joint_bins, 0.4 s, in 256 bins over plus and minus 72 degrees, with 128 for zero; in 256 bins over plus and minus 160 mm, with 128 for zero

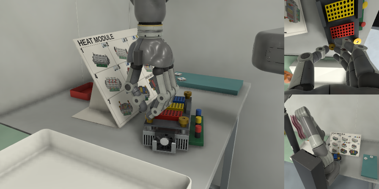R joints -80 33 -37 129 32 35 164, 339 298 115, 0 0 -100, -95 -31 0, 13, tips 0 -20 176, 30 17 178, 0 17 178, -30 17 178. Torso joints 846. Base. Camera -67 699 361, 69 -64 -35, -68 -73 0

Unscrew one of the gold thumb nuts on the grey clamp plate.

127 132 127 128 136 128 131 23 128 128 128 128 128 128 128 128 128 128 128 128 128 128 128 128
